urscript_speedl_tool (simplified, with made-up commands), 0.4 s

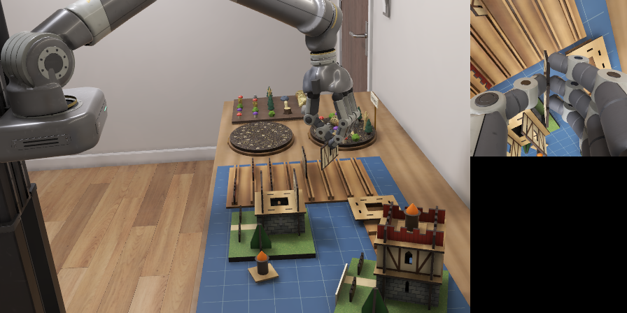R 200 447 1205, 9 99 -6, 84 -11 -53, 0, tips 0 -13 175, 30 8 178, 0 9 178, -30 10 178. Base. Camera 624, -3 37 93, 100 8 0

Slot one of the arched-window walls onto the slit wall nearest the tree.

speedl(in_tool([-0.133, 0.002, -0.063, -0.04, -0.08, 0.66]), a=5)
rq_move(255)
set_thumb([0.000, 0.000, 0.000])
set_index([0.000, 0.000, 0.000])
set_middle([0.000, 0.000, 0.000])
set_ring([0.000, 0.000, 0.000])
set_base([0.000, 0.000, 0.000])
